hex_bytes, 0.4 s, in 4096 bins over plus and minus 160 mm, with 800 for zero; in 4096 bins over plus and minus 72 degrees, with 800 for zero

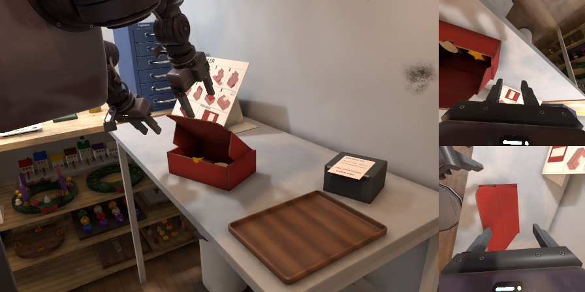R -61 217 890, 23 91 34, 53 -41 74, 90. L -219 309 953, 36 77 52, -89 13 43, 40. Base. Camera 441, -2 36 93, 100 5 0

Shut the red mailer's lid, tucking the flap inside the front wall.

80D6B08B37A17F87FB2F06F48FC8DF7849D74E825C800800800
